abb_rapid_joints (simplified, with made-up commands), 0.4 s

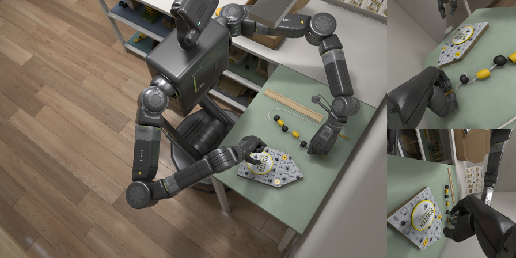R joints 58 55 -50 125 92 -59 -70, 416 -97 121, 55 27 -79, -45 90 0, 22, tips 15 21 124, 15 73 125, 6 43 74, -10 40 66, -21 39 60. L joints 91 33 -101 75 123 -54 -62, 542 97 16, 0 0 -100, -1 100 0, 5, tips 18 -32 107, 18 -62 108, 6 -43 74, -10 -40 66, -22 -39 60. Torso joints 231. Base. Camera 674 -471 1283, -40 23 -89, 73 66 -16
T_ROB_R: MoveAbsJ [58.3,54.5,-49.8,125.0,91.8,-59.2,-70.4], v10, fine, tool0;
T_ROB_R: g_MoveTo 22.0;
T_ROB_R: Set_thumb [15.1,21.1,124.3];
T_ROB_R: Set_index [15.5,72.9,125.3];
T_ROB_R: Set_middle [6.1,43.3,74.2];
T_ROB_R: Set_ring [-9.7,40.4,66.4];
T_ROB_R: Set_little [-20.9,38.7,59.9];
T_ROB_L: MoveAbsJ [91.4,32.9,-100.5,74.8,122.7,-54.3,-61.5], v10, fine, tool0;
T_ROB_L: g_MoveTo 5.5;
T_ROB_L: Set_thumb [17.7,-32.3,106.6];
T_ROB_L: Set_index [17.8,-62.2,107.6];
T_ROB_L: Set_middle [6.1,-43.2,74.0];
T_ROB_L: Set_ring [-9.8,-40.0,66.1];
T_ROB_L: Set_little [-21.5,-38.8,59.5];
Set_torso [231.3];
Set_base [0.0,0.0,0.0];

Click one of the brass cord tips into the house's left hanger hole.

T_ROB_R: Set_thumb [15.4,20.6,124.3];
T_ROB_R: Set_index [15.4,71.9,125.7];
T_ROB_R: Set_middle [6.2,43.4,73.9];
T_ROB_R: Set_ring [-9.8,40.4,65.6];
T_ROB_R: Set_little [-20.6,38.7,60.0];
T_ROB_L: MoveAbsJ [90.2,32.0,-102.9,74.8,122.6,-50.4,-60.8], v60, fine, tool0;
T_ROB_L: g_MoveTo 5.1;
T_ROB_L: Set_thumb [17.8,-32.3,106.6];
T_ROB_L: Set_index [18.3,-61.8,107.6];
T_ROB_L: Set_middle [6.0,-43.0,74.0];
T_ROB_L: Set_ring [-9.9,-40.1,65.9];
T_ROB_L: Set_little [-21.5,-39.2,59.3];
Set_base [0.0,-0.1,0.0];
